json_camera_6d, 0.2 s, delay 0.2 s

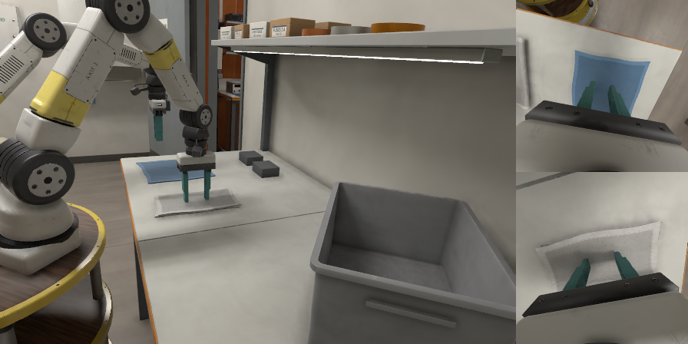R -197 79 1080, -5 94 32, -91 9 -41, 55. L -383 -137 1298, -6 94 33, -39 -33 86, 30. Camera 473, 6 -94 -33
{"right": {"position": [-0.197, 0.079, 1.080], "rotation": [0.413, 0.316, -0.854, -0.909, 0.086, -0.407], "gripper": 0.055}, "left": {"position": [-0.383, -0.137, 1.298], "rotation": [-0.919, 0.078, -0.387, -0.391, -0.327, 0.860], "gripper": 0.030}}

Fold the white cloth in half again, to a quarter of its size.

{"right": {"position": [-0.204, 0.083, 1.081], "rotation": [0.404, 0.325, -0.855, -0.913, 0.084, -0.400], "gripper": 0.055}, "left": {"position": [-0.383, -0.137, 1.298], "rotation": [-0.919, 0.078, -0.388, -0.391, -0.327, 0.860], "gripper": 0.030}}
